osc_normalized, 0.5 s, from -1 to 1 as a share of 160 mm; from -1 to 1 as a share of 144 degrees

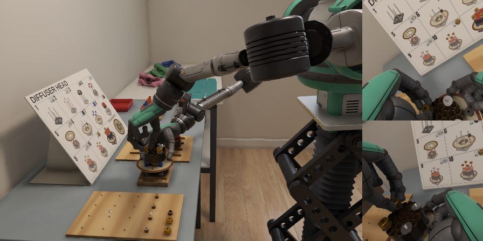R 527 97 878, 1 86 -51, 100 -1 1, 44, tips 18 6 125, 16 87 126, 6 44 72, -10 41 64, -21 39 58. L 547 137 933, -1 0 -100, -100 -9 1, 7, tips 16 -35 124, 24 -56 125, 5 -57 124, -10 -43 56, -22 -42 51. Base. Camera 372 929 1296, 9 -94 -34, -100 -8 -2

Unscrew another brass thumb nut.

[0.000, 0.000, 0.000, 0.000, 0.000, 0.000, 0.09, 0.000, 0.000, 0.000, 0.000, 0.000, 0.000, 0.000, 0.000, 0.000, 0.000, 0.000, 0.000, 0.000, 0.000, 0.000, 0.006, 0.001, 0.000, 0.001, -0.004, 0.432, 1.00, 0.000, 0.000, 0.000, 0.000, 0.000, 0.000, 0.000, 0.000, 0.000, 0.000, 0.000, 0.000, 0.000, 0.000, 0.000, 0.000, 0.000, 0.000]
